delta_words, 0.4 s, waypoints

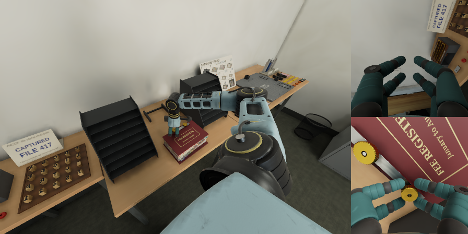R -6 564 470, 0 100 0, -7 0 -100, 13, tips 19 -14 109, 19 15 109, -19 14 109, -19 -15 109. L -573 312 17, -74 17 65, 13 98 -11, 13, tips 19 15 131, 19 -15 131, -19 -15 131, -19 15 131. Base. Head -49 43. Camera 645, 0 68 73, 100 0 0

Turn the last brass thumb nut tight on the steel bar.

R right 1 up 1 ccw 59 close 10t500505500i500495500m500495500r500505500 L right 0 tipaway 0 close 1t500499500i500500500m500501500r500500500 B500500500
